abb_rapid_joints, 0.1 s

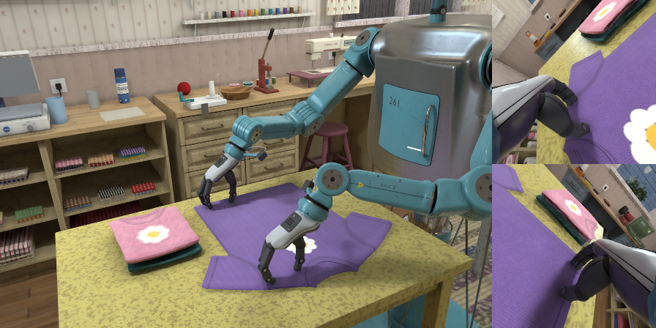R joints 44 17 -32 77 17 -68 25, 622 -183 16, 1 0 -100, 100 5 1, 52, tips 15 14 124, 21 80 125, 4 80 125. L joints 47 22 -44 83 17 -70 42, 604 175 16, 0 0 -100, -100 -5 0, 52, tips 15 -13 124, 21 -80 125, 4 -80 125. Torso joints 299. Base. Camera 921 782 547, -34 -86 -38, -92 39 -5
T_ROB_R: MoveAbsJ [44.3,16.8,-32.2,77.4,16.5,-67.6,25.1], vmax, fine, tool0;
T_ROB_R: g_MoveTo 51.5;
T_ROB_R: Set_thumb [15.1,13.7,124.4];
T_ROB_R: Set_index [21.0,80.3,125.4];
T_ROB_R: Set_middle [4.2,80.0,125.3];
T_ROB_L: MoveAbsJ [47.0,22.4,-44.4,82.5,17.2,-70.2,41.9], vmax, fine, tool0;
T_ROB_L: g_MoveTo 51.8;
T_ROB_L: Set_thumb [15.2,-13.4,124.4];
T_ROB_L: Set_index [20.9,-80.3,125.3];
T_ROB_L: Set_middle [4.2,-80.3,125.0];
Set_torso [299.0];
Set_base [0.0,0.0,0.0];

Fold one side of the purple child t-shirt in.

T_ROB_R: MoveAbsJ [44.2,16.6,-32.3,76.6,16.4,-67.1,25.0], vmax, fine, tool0;
T_ROB_R: Set_thumb [15.1,14.6,124.4];
T_ROB_R: Set_index [21.0,78.9,125.3];
T_ROB_R: Set_middle [4.2,80.0,125.4];
T_ROB_L: MoveAbsJ [46.8,22.1,-44.6,81.7,17.1,-69.6,41.8], vmax, fine, tool0;
T_ROB_L: g_MoveTo 50.5;
T_ROB_L: Set_thumb [15.3,-14.8,124.4];
T_ROB_L: Set_index [20.9,-78.8,125.3];
T_ROB_L: Set_middle [4.2,-80.0,125.4];
